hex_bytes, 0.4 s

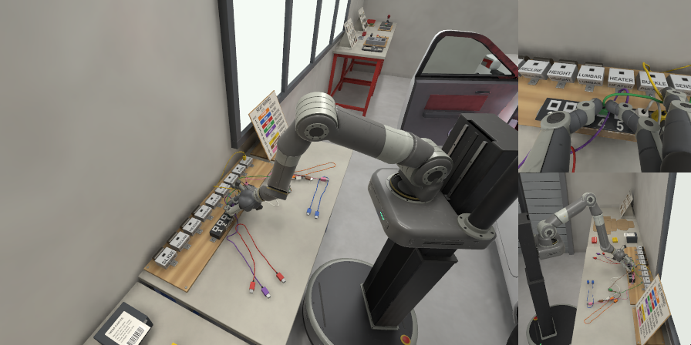R -141 867 786, -75 61 26, 34 3 94, 4, tips 0 -16 175, 30 103 173, 0 11 176, -30 112 167. Base. Camera 951, 0 65 76, 100 1 0

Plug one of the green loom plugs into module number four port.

8307FB6A9800800800D6A80076281D8008B776F8008C382480088D795800800800
